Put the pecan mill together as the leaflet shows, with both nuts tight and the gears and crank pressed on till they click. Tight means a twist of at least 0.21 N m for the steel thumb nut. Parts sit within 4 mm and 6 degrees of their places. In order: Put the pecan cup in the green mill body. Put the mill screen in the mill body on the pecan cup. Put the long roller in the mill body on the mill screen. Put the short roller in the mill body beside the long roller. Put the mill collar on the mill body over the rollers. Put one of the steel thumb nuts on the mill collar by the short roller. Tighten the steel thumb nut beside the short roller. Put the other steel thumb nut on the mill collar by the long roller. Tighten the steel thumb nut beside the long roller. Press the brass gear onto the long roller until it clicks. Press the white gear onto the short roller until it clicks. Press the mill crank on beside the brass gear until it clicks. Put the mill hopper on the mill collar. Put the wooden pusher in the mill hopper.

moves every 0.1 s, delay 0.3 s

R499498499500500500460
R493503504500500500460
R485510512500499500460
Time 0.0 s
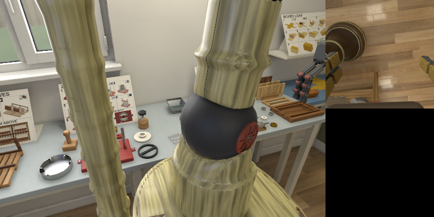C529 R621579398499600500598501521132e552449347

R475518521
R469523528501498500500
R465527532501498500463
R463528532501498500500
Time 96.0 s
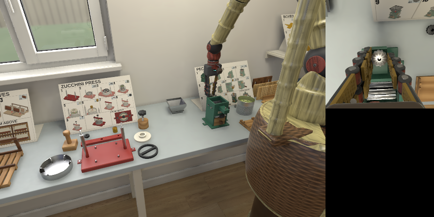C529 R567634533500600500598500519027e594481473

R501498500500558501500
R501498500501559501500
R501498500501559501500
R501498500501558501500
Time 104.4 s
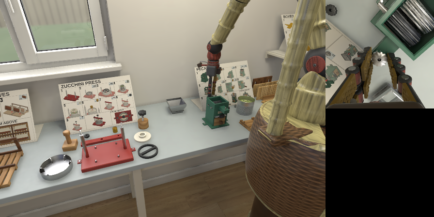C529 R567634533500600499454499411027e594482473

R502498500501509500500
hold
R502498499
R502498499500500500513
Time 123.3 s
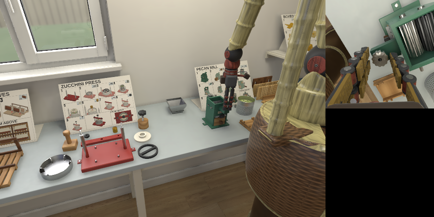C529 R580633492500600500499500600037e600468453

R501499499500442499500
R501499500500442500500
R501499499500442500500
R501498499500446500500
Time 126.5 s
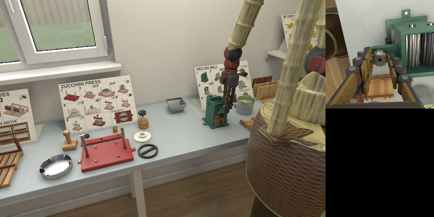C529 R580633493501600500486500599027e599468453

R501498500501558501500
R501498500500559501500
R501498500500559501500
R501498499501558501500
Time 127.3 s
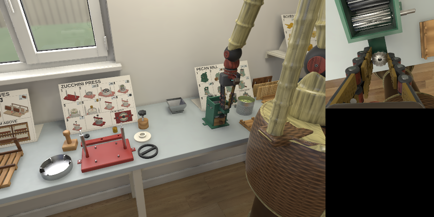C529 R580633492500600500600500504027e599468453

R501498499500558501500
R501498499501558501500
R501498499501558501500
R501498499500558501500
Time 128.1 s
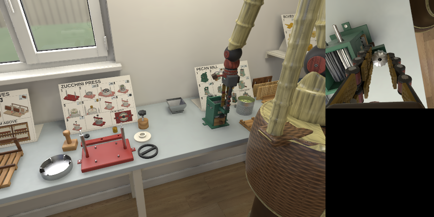C529 R580633493500600499495499400027e599468453

R500498499500535500500
hold
R500498499500502500500
hold
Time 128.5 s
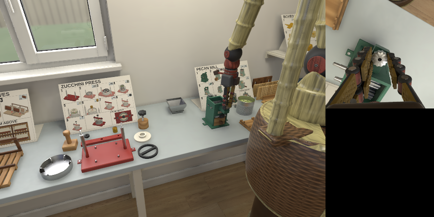C529 R580633493500600500426500432027e600468453

hold
R502498499500496500500
R502498499500477500500
R502499499500455500500
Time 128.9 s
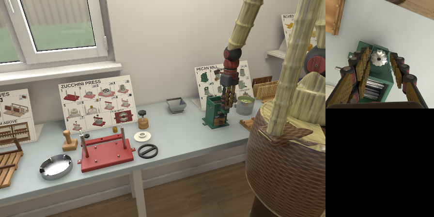C529 R580633492500600500423500436038e599468453

R501499499500444500500
R501499499500442500500
R501498499500442500500
R502498499500442500500
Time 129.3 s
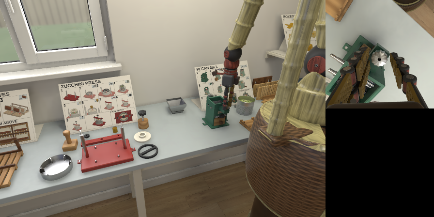C529 R580633492500600500456500410038e599468453

R502498499500442500500
R502498500500442500500
R501499500500442500500
R501499499500442500500
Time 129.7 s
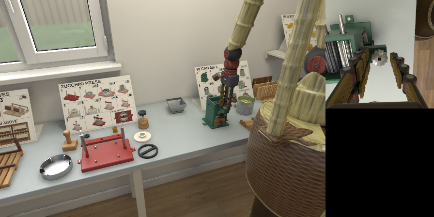C529 R580633492500600500536500407038e599468453

R501499499500442500500
R501498499501442500500
R501498499501442500500
R502498499500442500500
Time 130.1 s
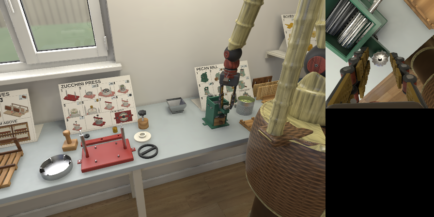C529 R580633492500600500593500464038e599468454

R502499499500442499500
R501499500500442499500
R501499499500442500500
R501498499500442500500
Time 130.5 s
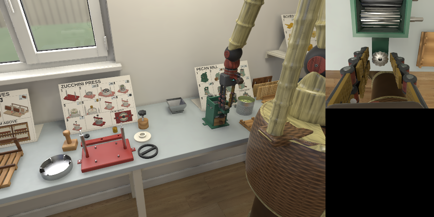C529 R580633492500600500589500545038e600468453

R501498499501442500500
R501498500501442500500
R501498499500442500500
R501498499500442499500
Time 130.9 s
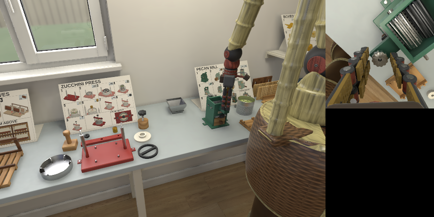C529 R580633493500600500527500596038e599468454

R501499499500442499500
R501499499500442500500
R501499499500442500500
R501498500501442500500
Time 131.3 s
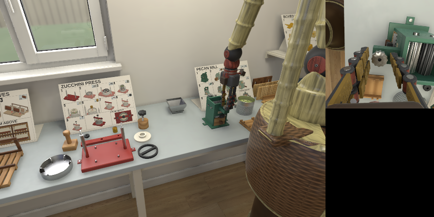C529 R580633493500600500447500585038e599468453

R501498499501442500500
R501498499500446500500
R501498499500465500500
R501499499500486500500
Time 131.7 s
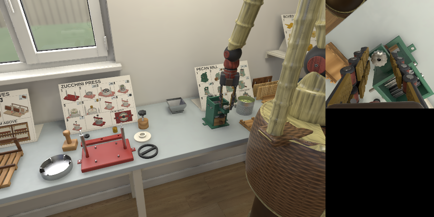C529 R580633493500600500402500518038e599468453

hold
hold
R502498499500500500478
hold
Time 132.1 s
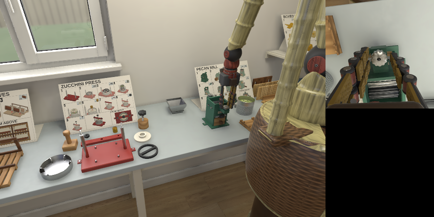C529 R580633492500600500403500476038e599468453

hold
hold
hold
hold
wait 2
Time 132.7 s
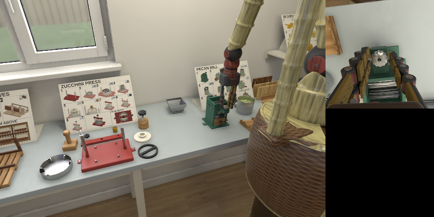C529 R580633492500600500403500476033e599468453

R501498500500504500500
R501498500500523501500
R501498500500544501500
R501498500500556500500
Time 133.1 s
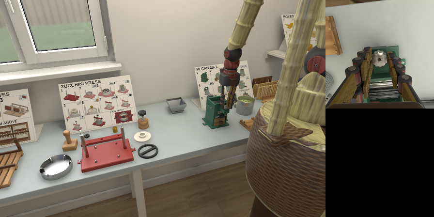C529 R580633492500600500403500477027e599468453

R501498500500558500500
R501498499500558501500
R501498499500558501500
R501498499500558501500
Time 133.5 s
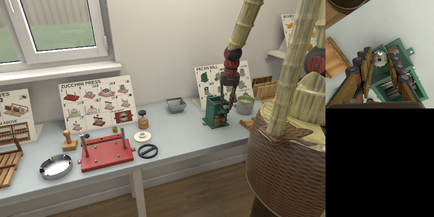C529 R580633493500600500404500528027e599468454

R501498499500559501500
R501498499500559501500
R501498499500558500500
R501498499500558500500
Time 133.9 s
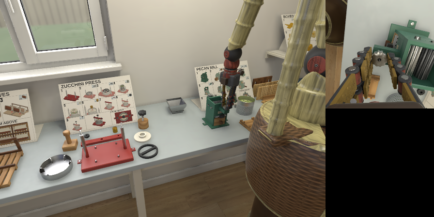C529 R580633493500600500456500590027e599468454

R501498499500558501500
R501498499500558501500
R501498499500558501500
R500498499500559501500
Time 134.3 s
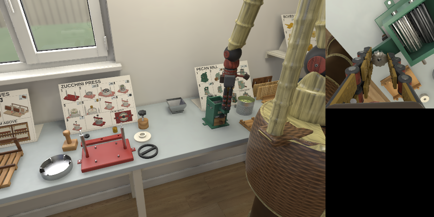C529 R580633493501600500537500593027e599468454

R500498499500559501500
R500498499500558501500
R500498499500558501500
R500498499500558501500
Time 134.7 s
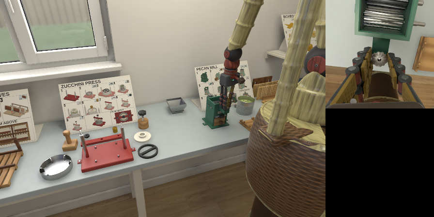C529 R580633493500600500594500535027e599468454

R500498499500558501500
R500498499501558501500
R500498499501558501500
R500498499500558501500
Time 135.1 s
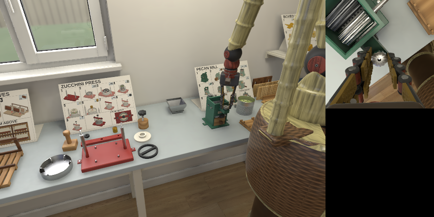C529 R580633492501600500589499455027e599468454

R500498500500559501500
R500498500501559501500
R500498500501558501500
R500498500501558501500
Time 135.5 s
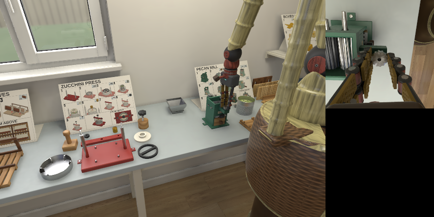C529 R580633492501600499527499404027e599468454

R501498500501555501510
R501497500500535501500
R501497500500514500500
hold
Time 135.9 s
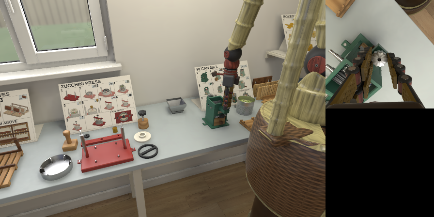C529 R580633492500600500447500415027e599468454

hold
hold
R502499498501496501500
R501499498500477500500
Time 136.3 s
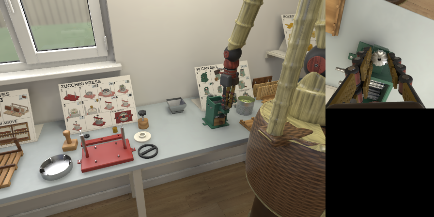C529 R580633493500600500423500436031e599468454

R501499498500456500500
R501499499500444500500
R502499499500442500500
R502498499500442500500
